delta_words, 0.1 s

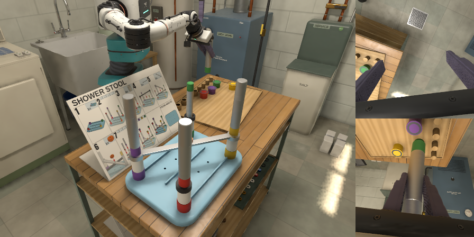R 161 382 1180, 45 75 48, -73 0 69, 31. L 147 278 1573, 0 100 0, 14 0 99, 128. Base. Camera 618, 0 55 83, 100 0 0

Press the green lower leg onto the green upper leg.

R left 12 up 26 near 45 cw 1 close 31 L right 0 tipaway 0 B500500500
